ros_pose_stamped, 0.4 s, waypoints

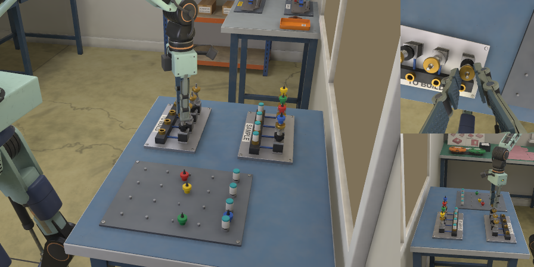R 475 273 99, 0 1 -100, 57 -82 -1, 25. Base. Camera 863 -750 673, -27 82 -51, 95 31 0
pose: {position: {x: 0.4748, y: 0.2730, z: 0.0992}, orientation: {x: -0.954, y: -0.301, z: -0.003, w: 0.004}}
gripper: {position: 0.0250}
base: {forward: 0.0000, left: 0.0000, turn_left: 0.000}

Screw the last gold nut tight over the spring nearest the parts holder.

pose: {position: {x: 0.4750, y: 0.2728, z: 0.0984}, orientation: {x: -0.994, y: -0.106, z: -0.004, w: 0.003}}
gripper: {position: 0.0165}
base: {forward: -0.0003, left: 0.0003, turn_left: 0.001}
